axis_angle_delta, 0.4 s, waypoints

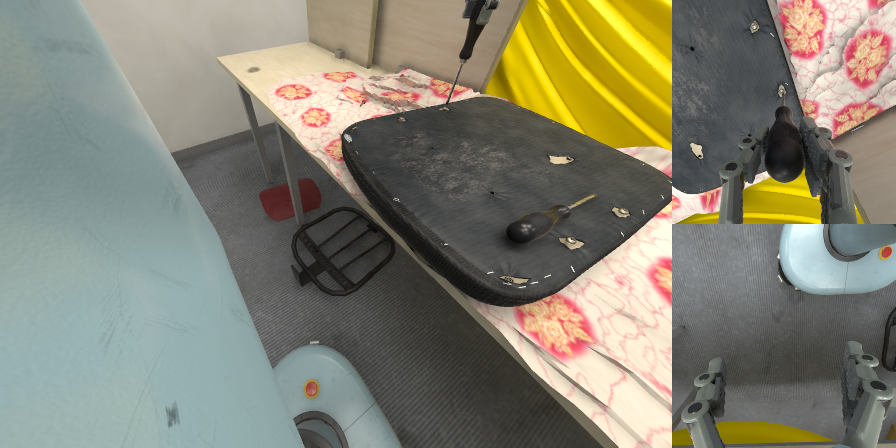R 217 -241 718, 0 0 -100, 0 100 0, 104. L 678 401 990, 3 2 -100, 56 83 3, 32. Camera 117 63 1078, 34 52 -78, 83 -55 0

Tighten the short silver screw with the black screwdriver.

right position: 0.0 0.0 0.0
left position: -0.1 0.1 0.0; rotation: -0.03 -0.02 1.00 46.6; gripper: 2.3
